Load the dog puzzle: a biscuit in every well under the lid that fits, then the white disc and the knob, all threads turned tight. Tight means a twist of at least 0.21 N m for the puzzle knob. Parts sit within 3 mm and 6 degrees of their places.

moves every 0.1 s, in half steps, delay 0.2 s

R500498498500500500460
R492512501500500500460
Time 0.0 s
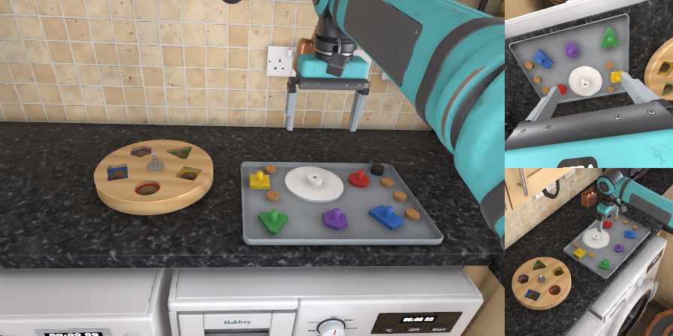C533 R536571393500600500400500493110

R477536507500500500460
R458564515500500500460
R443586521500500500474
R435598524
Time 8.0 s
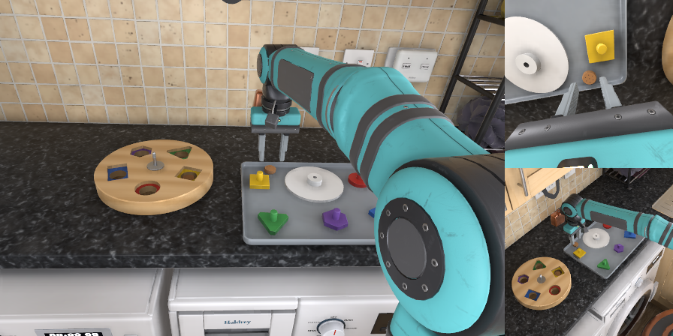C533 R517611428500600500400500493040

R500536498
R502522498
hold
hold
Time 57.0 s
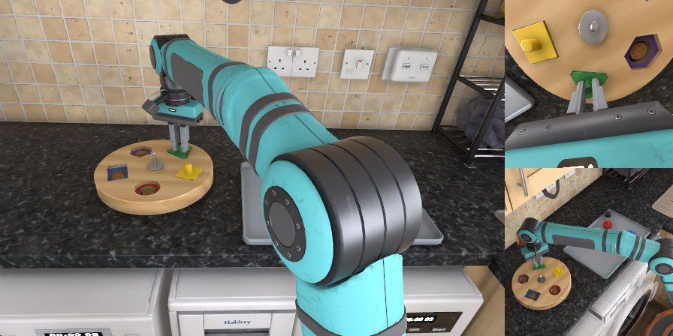C533 R460609434500600500404500528014

hold
hold
hold
R502478498
R502452498
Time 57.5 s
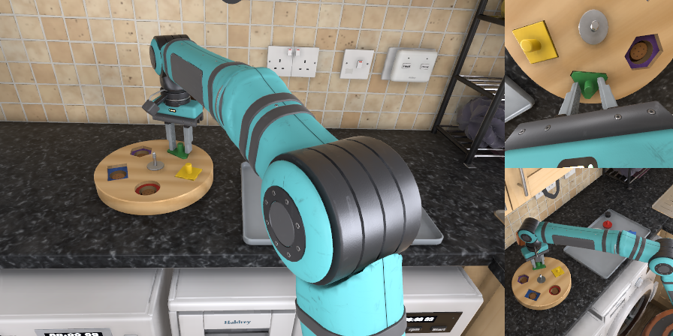C533 R460609434500600500404500528033

R526442483
R563456461
R596474443
R609488437
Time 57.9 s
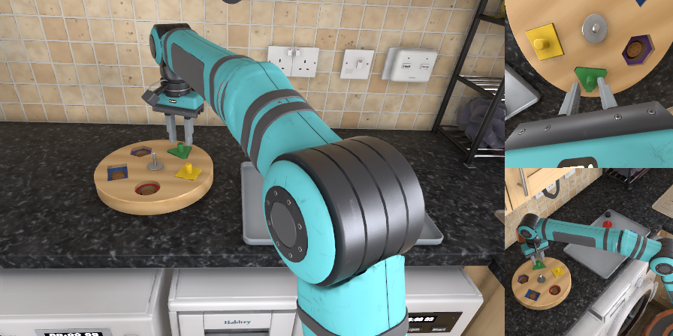C533 R464602431500600500404500528033

R611496435
R609500435
R611500435
R611500435
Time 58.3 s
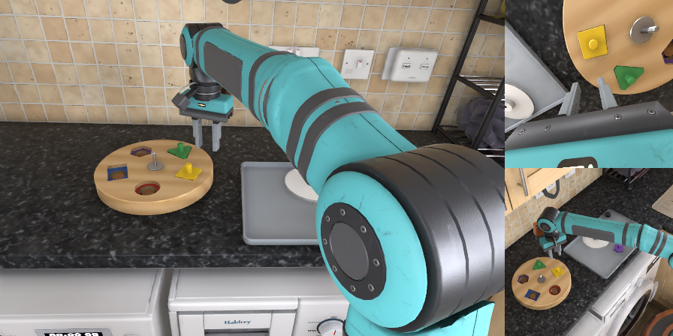C533 R483601420500600500404500528033

R611500435
R611500435
R611498435
R609498435
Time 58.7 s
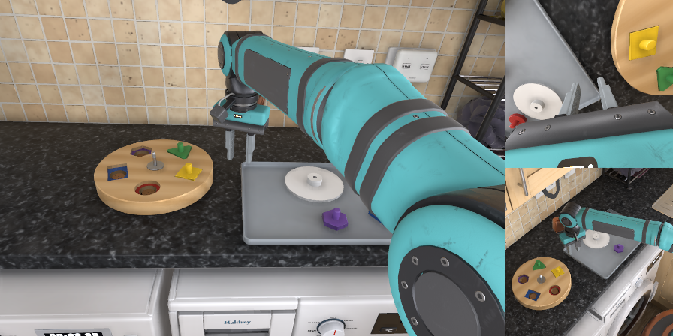C533 R505602407499600500404500528033

R609498435
R609500435
R611502435
R609502435
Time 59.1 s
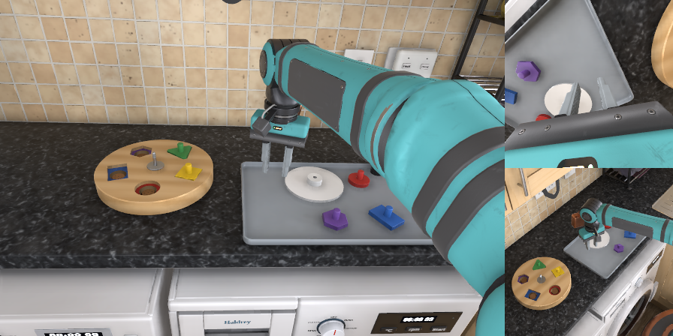C533 R522602398499600500404499528033

R607506437
R600508440
R583516450
R557524465
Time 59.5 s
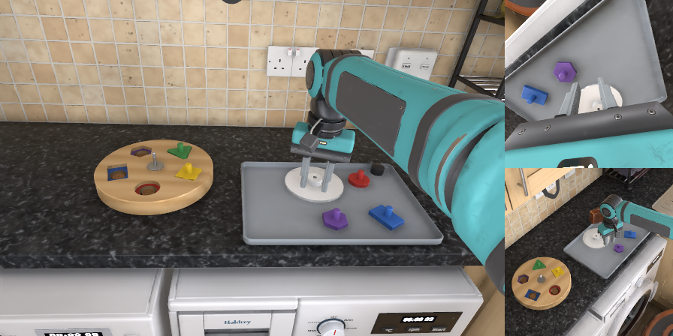C533 R542603387499600500404499528033

R531524480
R513516492
hold
hold
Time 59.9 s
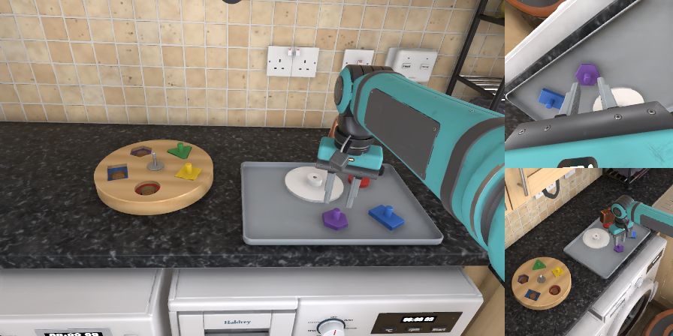C533 R549607382500600500404500528033

hold
R500516498
R500536498
R500546498
R500540498
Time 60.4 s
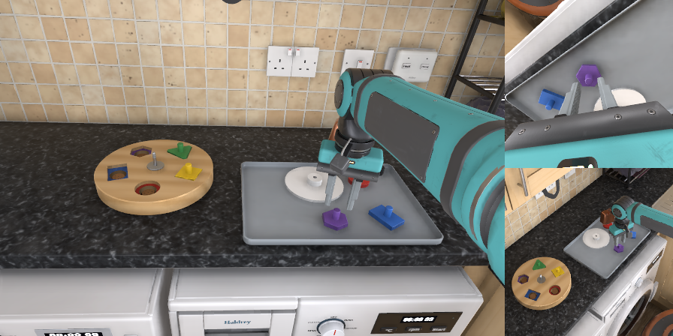C533 R549611382500600500404500528033

R498524498
hold
hold
hold
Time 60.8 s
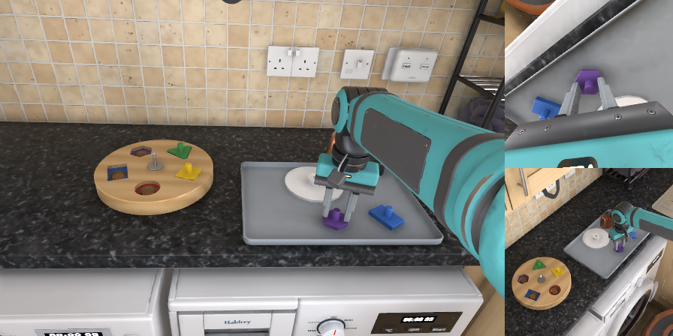C533 R549616382500600500404500528033

R500498498500500500477
hold
hold
R500498498502500500494
R500492498
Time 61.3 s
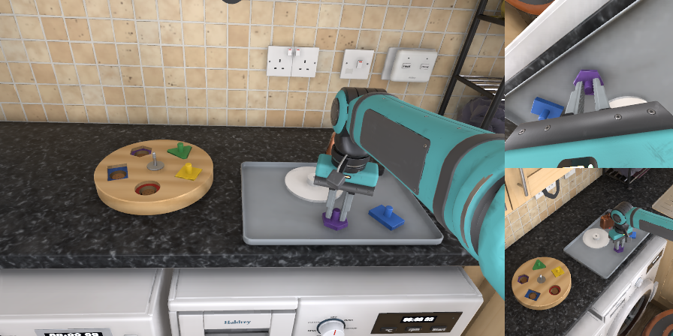C533 R549616382500600500404500528014

R500468498
R494438497
R472416501500498500500
R441410501
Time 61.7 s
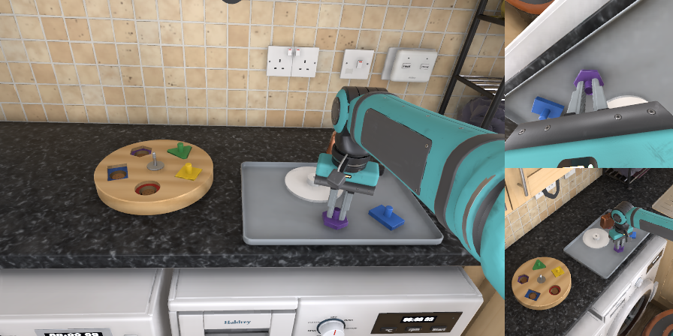C533 R549613382500600500404500528014

R411422505500496500500
R390438507
R378456507500496500500
R374468507
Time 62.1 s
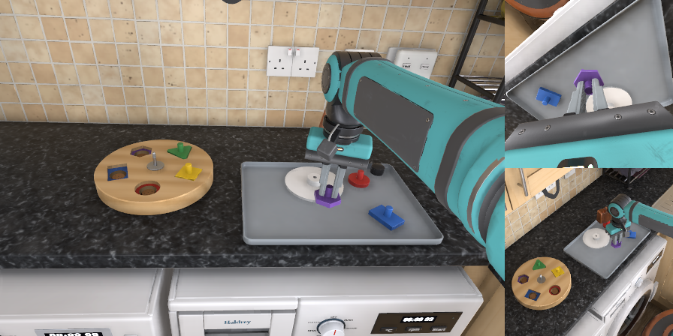C533 R538598383500600501404500526014

R372476508500496502500
R372480510500496502500
R372484512500496502500
R371488516500496502500
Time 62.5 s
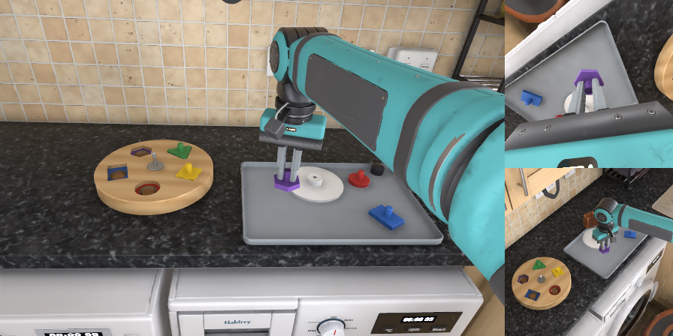C533 R516593384501600501403501524014

R372490523500496502500
R375492531500496502500
R378494539500496502500
R382496546500496502500
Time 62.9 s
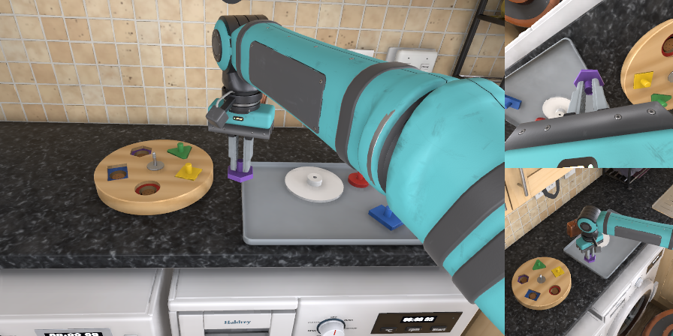C533 R493591388501600501402500522014

R384496556500494502500
R389498565
R398500576500496500500
R405502583500496500500
